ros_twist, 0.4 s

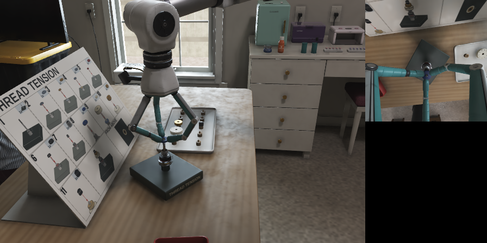R 570 -42 86, 0 0 -100, -47 -88 0, 16, tips 0 -12 165, 14 7 167, -14 7 167. Base. Camera 300 582 494, 30 -84 -45, -95 -32 -3

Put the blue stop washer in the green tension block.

twist: {linear: {x: 0.000, y: 0.000, z: -0.050}, angular: {x: 0.00, y: 0.00, z: 0.00}}
gripper: {position: 0.001}
thumb: {thumb_x: 0.000, thumb_y: 0.000, thumb_z: 0.000}
index: {index_x: 0.000, index_y: 0.000, index_z: 0.000}
middle: {middle_x: 0.000, middle_y: 0.000, middle_z: 0.000}
cmd_vel: {linear: {x: 0.000, y: 0.000}, angular: {z: 0.000}}
